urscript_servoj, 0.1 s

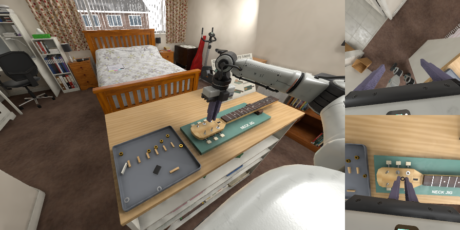R joints 87 78 -79 100 -89 98 32, 418 -448 93, 0 0 -100, -17 -99 0, 15. L joints 121 59 -103 99 -72 101 -92, 439 322 202, 0 0 -100, 74 -68 0, 128. Torso joints 367. Base. Camera 143 -47 468, 66 -42 -62, -54 -84 0
servoj([1.5123, 1.3602, -1.3747, 1.7460, -1.5619, 1.7083, 0.5563]) # right
rq_move(224) # right
servoj([2.1070, 1.0289, -1.7965, 1.7313, -1.2590, 1.7640, -1.6110]) # left
rq_move(0) # left
set_torso([0.367])
set_base([0.000, 0.000, 0.0000])

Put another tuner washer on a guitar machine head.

servoj([1.5105, 1.3708, -1.3728, 1.7694, -1.5591, 1.7077, 0.5694]) # right
rq_move(230) # right
